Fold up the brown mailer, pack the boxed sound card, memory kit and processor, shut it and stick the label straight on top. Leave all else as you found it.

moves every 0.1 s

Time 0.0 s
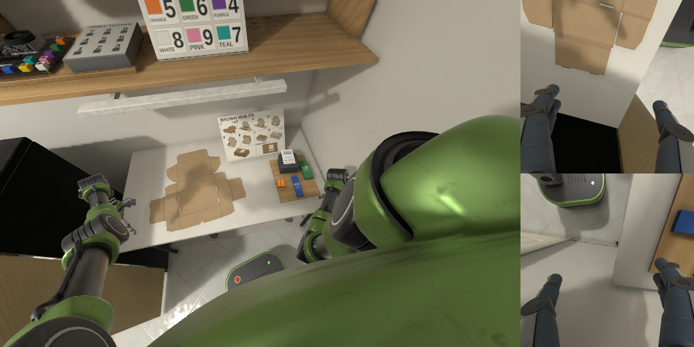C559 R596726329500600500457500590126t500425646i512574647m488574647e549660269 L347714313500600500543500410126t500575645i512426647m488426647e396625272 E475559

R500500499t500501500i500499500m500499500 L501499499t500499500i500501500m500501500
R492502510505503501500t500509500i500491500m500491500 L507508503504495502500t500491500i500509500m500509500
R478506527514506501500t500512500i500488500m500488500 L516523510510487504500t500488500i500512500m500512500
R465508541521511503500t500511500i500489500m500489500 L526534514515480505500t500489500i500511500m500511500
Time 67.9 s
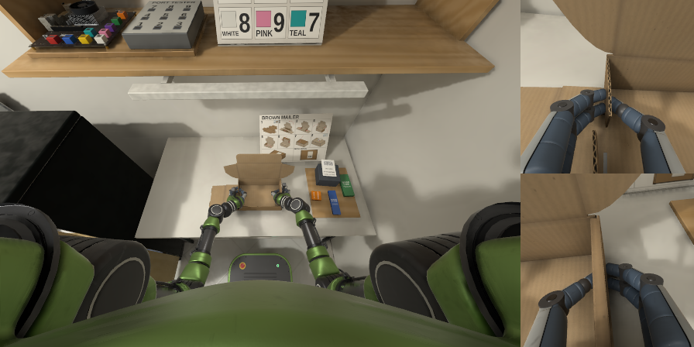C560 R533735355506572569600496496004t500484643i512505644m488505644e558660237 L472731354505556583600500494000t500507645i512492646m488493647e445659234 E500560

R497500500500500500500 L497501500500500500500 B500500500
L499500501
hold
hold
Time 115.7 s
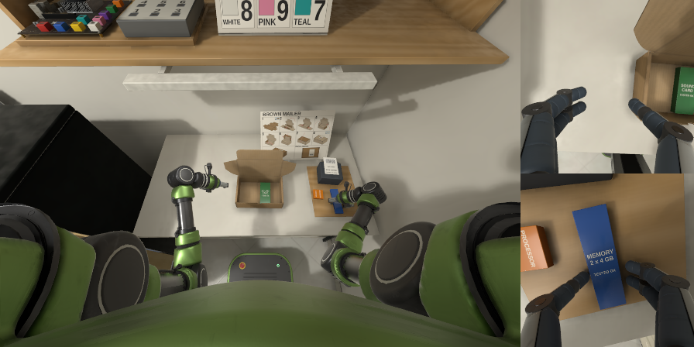C560 R609728333508599513599493488049t500466645i512532646m488533646e568659257 L450695343500595531600500498059t500539645i512463646m488463646e448660243 E500560

Rm500488500
Rt500512500i500489500m500488500
Rt500501499i500499500m500499499
Rt500506498i500497499m500496498
Rt500512496i500494498m500492497
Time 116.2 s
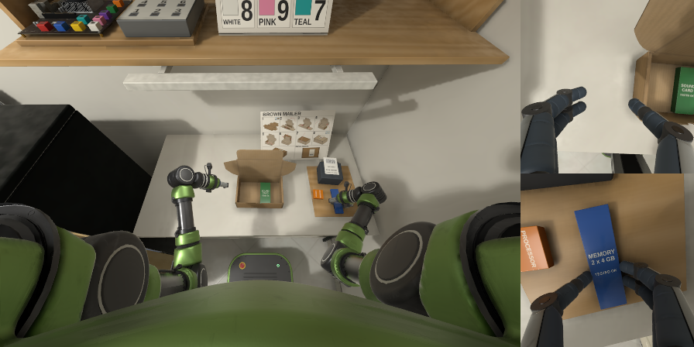C560 R609728333509599513599493488039t500471646i512526647m488528647e568659257 L450695343500595531600500498059t500539645i512463646m488463646e448660243 E500560

Rt500515495i500491497m500489497
R500499498t500515496
R500491498
R499479498t500513497
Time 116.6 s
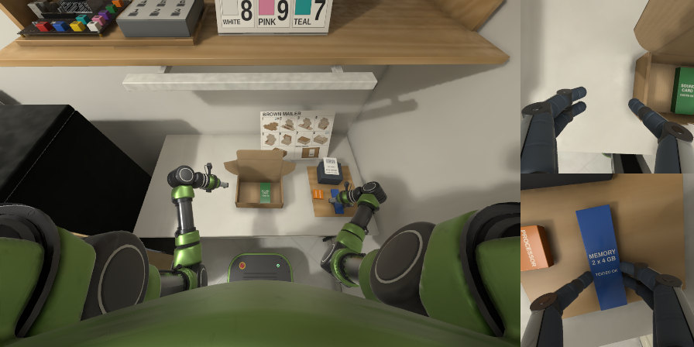C560 R609727332509599513599493488037t500473645i512525646m488528646e567659257 L450695343500595531600500498059t500539645i512463646m488463646e448660243 E500560

R499461499502500497500
R496449499504500494500
R485446499506501491500i500495499m500486497
R471452499506501491500
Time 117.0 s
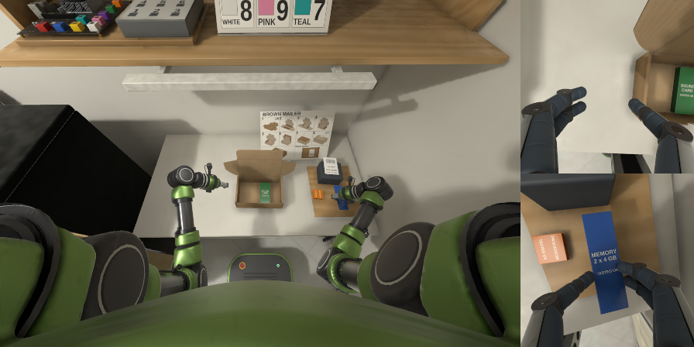C560 R606711333516597518598486486035t500474645i512523645m488529647e564659253 L450695343500595531600500498059t500539645i512463646m488463646e448660243 E500560

R455466500506500492500
R445481501505500492500
R439492501505500493500
R437497501504500494500
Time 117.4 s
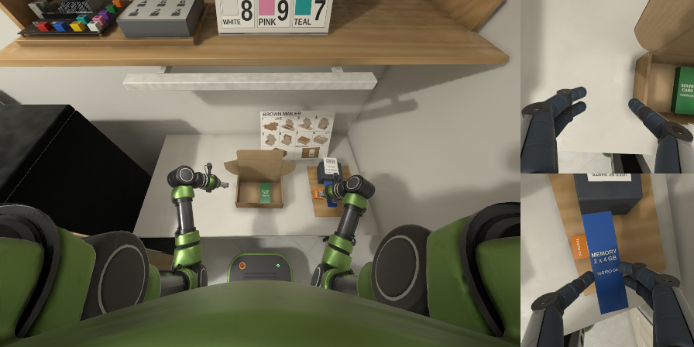C560 R588704334526594523596477485035t500474645i512523646m488529647e556660241 L450695343500595531600500498059t500539645i512463646m488463646e448660243 E500560

R437499501504500495500
R437500501503500496500
R437500501
R437500502502500499500
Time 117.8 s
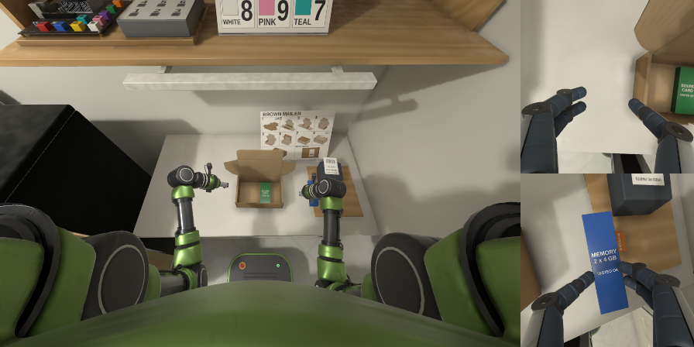C560 R566704335531592526595472484035t500474645i512523646m488529647e556659232 L450695343500595531600500498059t500539645i512463646m488463646e448660243 E500560

R438501503
R438501503500500501500
R438501504499500503500
R438501506499500504500
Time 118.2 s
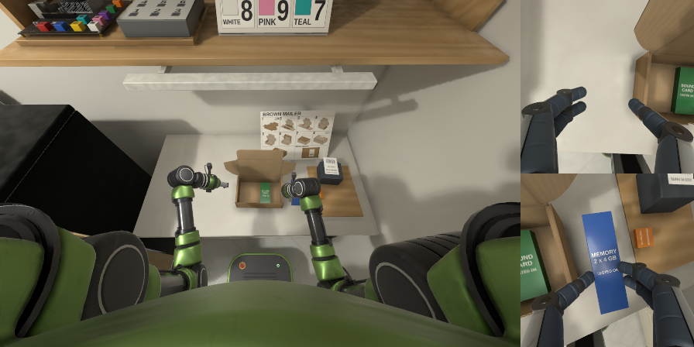C560 R543704336530592525595473484035t500474645i512523646m488529647e560659234 L450695343500595531600500498059t500539645i512463646m488463646e448660243 E500560

R438502507498501505500
R438502507497501507500
R439502507496500508500
R439501507496500508500
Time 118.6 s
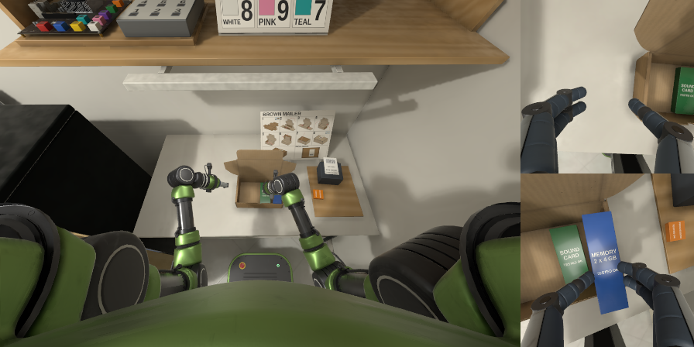C560 R521705339524595522596479484035t500474645i512523646m488529647e559660243 L450695343500595531600500498059t500539645i512463646m488463646e448660243 E500560

R439501507495500509500
R439501507494500510500
R439502507494500510500
R443502507495500510500
